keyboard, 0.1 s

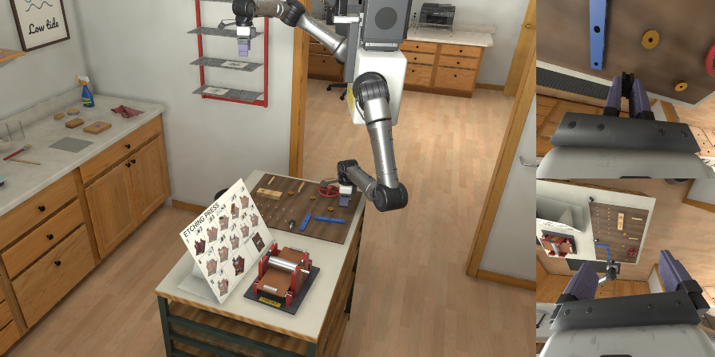R -95 496 1935, 0 100 0, 5 0 100, 94. L 352 1108 1699, 0 100 1, 17 -1 98, 15. Base. Camera 1195, 0 50 86, 100 -1 0

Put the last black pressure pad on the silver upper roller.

L> a8 r12 s19 q3 x15
